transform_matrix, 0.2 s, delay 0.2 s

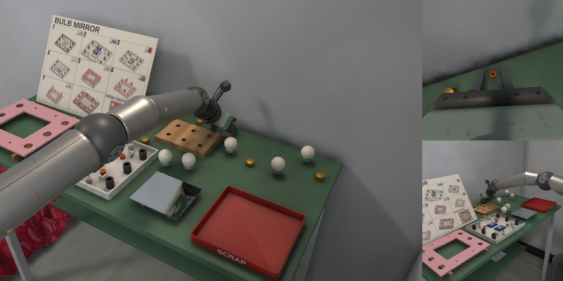R 917 -108 19, 68 -18 -71, -25 -97 0, 32. Base. Camera -29 -535 702, 72 37 -58, 48 -88 3
matrix: 0.686 -0.252 0.682 0.917 -0.178 -0.968 -0.179 -0.108 0.705 0.001 -0.709 0.019; gripper: 0.032
base: 0.000 0.000 0.000

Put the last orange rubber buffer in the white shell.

matrix: 0.685 -0.252 0.683 0.917 -0.178 -0.968 -0.178 -0.108 0.706 0.001 -0.708 0.018; gripper: 0.007
